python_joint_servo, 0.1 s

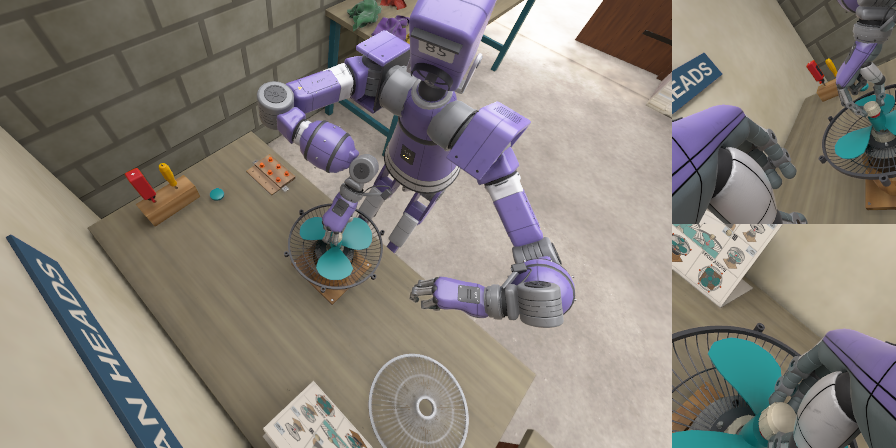R joints 107 21 -99 126 47 -89 102, 398 32 221, 1 0 -100, 99 11 1, 20, tips 10 29 124, 24 64 125, 6 64 125, -11 43 56. L joints 38 60 14 103 105 -89 -39, 422 324 348, 15 -26 -95, -48 82 -30, 31, tips 15 -24 124, 24 -70 125, 6 -70 125, -10 -40 66. Torso joints 492. Base. Camera 760 291 1040, -41 -30 -86, -70 71 8
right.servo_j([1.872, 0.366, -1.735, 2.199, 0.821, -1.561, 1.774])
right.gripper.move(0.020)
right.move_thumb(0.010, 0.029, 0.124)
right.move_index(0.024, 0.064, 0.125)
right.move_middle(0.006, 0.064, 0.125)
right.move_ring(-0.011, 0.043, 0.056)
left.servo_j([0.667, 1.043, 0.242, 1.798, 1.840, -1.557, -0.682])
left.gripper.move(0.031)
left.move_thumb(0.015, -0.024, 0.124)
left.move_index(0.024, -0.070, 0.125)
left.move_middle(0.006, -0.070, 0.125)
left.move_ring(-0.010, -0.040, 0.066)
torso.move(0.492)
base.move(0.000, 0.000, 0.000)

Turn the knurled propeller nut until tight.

right.servo_j([1.871, 0.360, -1.733, 2.195, 0.826, -1.571, 1.784])
right.move_thumb(0.011, 0.028, 0.124)
right.move_index(0.025, 0.065, 0.125)
right.move_middle(0.006, 0.066, 0.125)
left.servo_j([0.622, 1.050, 0.247, 1.744, 1.745, -1.509, -0.683])
left.gripper.move(0.058)
left.move_thumb(0.015, -0.008, 0.124)
left.move_index(0.024, -0.085, 0.125)
left.move_middle(0.006, -0.085, 0.125)
left.move_ring(-0.010, -0.040, 0.065)
